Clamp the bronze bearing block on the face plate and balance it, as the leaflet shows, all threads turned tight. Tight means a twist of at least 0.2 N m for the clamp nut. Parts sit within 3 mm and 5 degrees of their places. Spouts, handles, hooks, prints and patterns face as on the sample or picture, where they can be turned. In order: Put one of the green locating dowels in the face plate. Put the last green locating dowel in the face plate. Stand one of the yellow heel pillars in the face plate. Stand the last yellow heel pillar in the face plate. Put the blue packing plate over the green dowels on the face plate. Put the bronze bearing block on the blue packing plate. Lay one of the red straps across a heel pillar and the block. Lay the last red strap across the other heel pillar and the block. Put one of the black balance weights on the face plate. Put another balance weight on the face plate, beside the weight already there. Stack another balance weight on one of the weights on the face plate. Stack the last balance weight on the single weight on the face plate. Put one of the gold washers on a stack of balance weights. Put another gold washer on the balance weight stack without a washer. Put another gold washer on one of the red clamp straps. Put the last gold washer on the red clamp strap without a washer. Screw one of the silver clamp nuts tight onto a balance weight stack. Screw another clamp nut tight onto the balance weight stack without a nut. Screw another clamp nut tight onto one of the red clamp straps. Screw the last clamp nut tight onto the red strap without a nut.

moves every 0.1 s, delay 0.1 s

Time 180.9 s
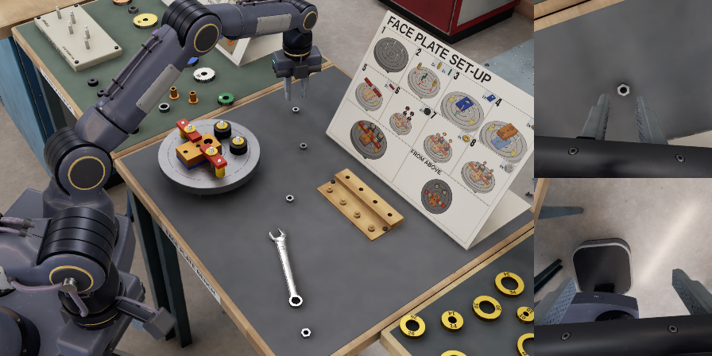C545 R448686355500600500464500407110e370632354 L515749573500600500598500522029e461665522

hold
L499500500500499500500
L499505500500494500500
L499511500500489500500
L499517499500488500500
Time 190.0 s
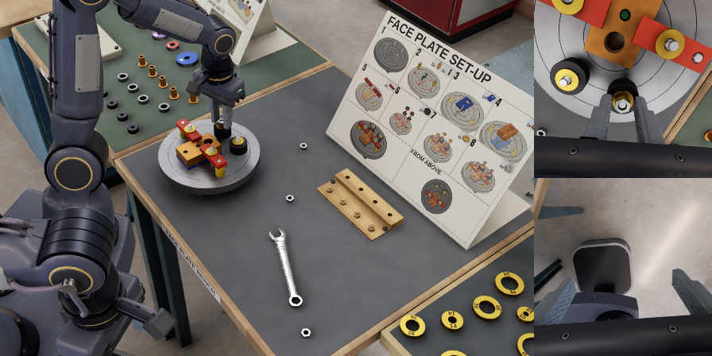C545 R448686354500600500464500407110e370632354 L471738537500600500418500557026e417632505

L499499500500442500500
L499500500500440500500
L499500500500439500500
L499499499500440500500
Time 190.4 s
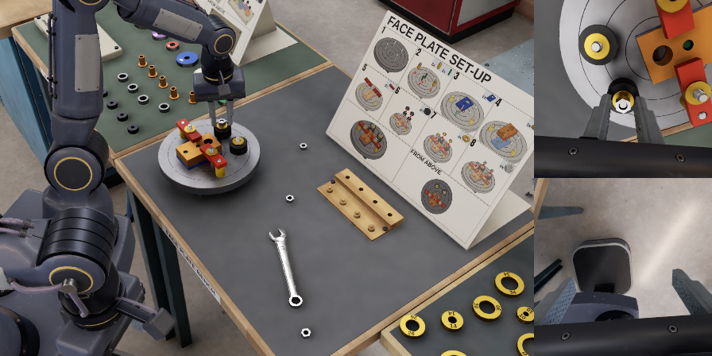C545 R448686354500600500464500407110e370632354 L471738537500600500405500468026e417632505

L499499500500439500500
L499499500500439500500
L499499500500440500500
L499499500500439500500
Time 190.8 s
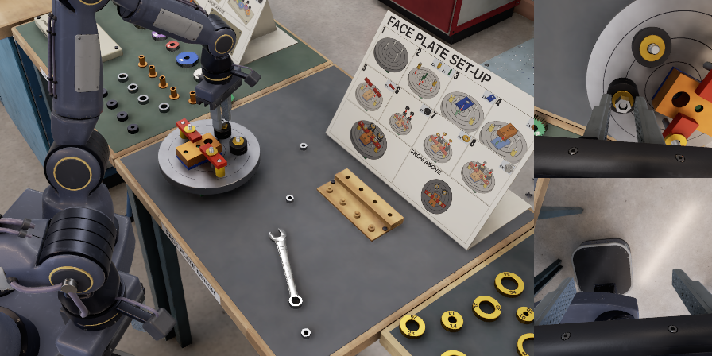C545 R448686354500600500464500407110e370632354 L471738537500600500464500407026e417632505

L499500500500438500500
L499500500500439500500
L499499500500439499500
L499499500500439499500
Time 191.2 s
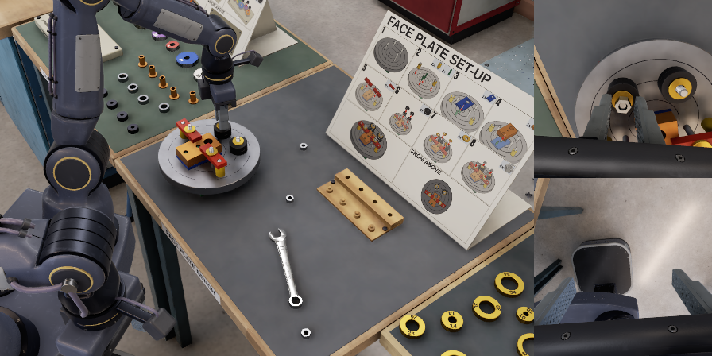C545 R448686354500600500464500407110e370632354 L471738537500600500550500413026e417632505

L499499499500440500500
L499500499500440500500
L499499500500440500500
L498499500500439500500
